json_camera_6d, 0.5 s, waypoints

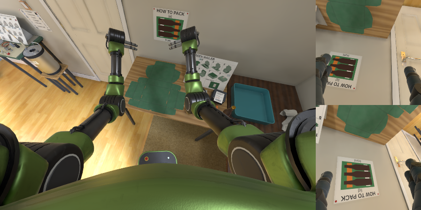R 157 -423 817, -30 -23 93, -93 27 -23, 126, tips 0 -75 146, 12 74 147, -12 74 147. L -223 -409 810, 24 -25 94, -96 -20 19, 126, tips 0 75 145, 12 -74 147, -12 -74 147. Base. Camera 1030, 0 -45 -89
{"right": {"position": [0.157, -0.423, 0.817], "rotation": [0.196, 0.934, 0.299, -0.935, 0.270, -0.230], "gripper": 0.126, "thumb": [0.000, -0.075, 0.146], "index": [0.012, 0.074, 0.147], "middle": [-0.012, 0.074, 0.147]}, "left": {"position": [-0.223, -0.409, 0.810], "rotation": [-0.143, 0.946, 0.291, -0.960, -0.204, 0.191], "gripper": 0.126, "thumb": [0.000, 0.075, 0.145], "index": [0.012, -0.074, 0.147], "middle": [-0.012, -0.074, 0.147]}, "base": [0.000, 0.000, 0.000]}

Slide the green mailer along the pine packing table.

{"right": {"position": [0.160, -0.422, 0.817], "rotation": [0.196, 0.934, 0.298, -0.935, 0.270, -0.230], "gripper": 0.126, "thumb": [0.000, -0.075, 0.146], "index": [0.012, 0.074, 0.147], "middle": [-0.012, 0.074, 0.147]}, "left": {"position": [-0.220, -0.409, 0.809], "rotation": [-0.144, 0.946, 0.292, -0.960, -0.205, 0.190], "gripper": 0.126, "thumb": [0.000, 0.075, 0.145], "index": [0.012, -0.074, 0.147], "middle": [-0.012, -0.074, 0.147]}, "base": [-0.002, 0.131, -0.180]}
